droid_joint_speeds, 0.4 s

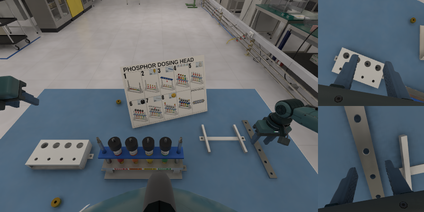R joints 49 59 -66 73 74 -72 13, 471 -442 38, 1 0 -100, 2 100 0, 48. L joints 100 89 -94 124 72 -73 -133, 435 400 305, 50 8 -86, 17 -99 0, 44. Torso joints 479. Base. Head 0 45. Camera 111 0 610, 71 0 -70, 0 -100 0

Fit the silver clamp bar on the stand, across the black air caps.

[-0.07, -0.11, -0.01, -0.20, -0.02, 0.12, -0.08, 0.57, 0.00, 0.00, 0.00, 0.00, 0.00, 0.00, 0.00, 0.60, 0.000, 0.000, 0.000, 0.000, 0.00, 0.00]
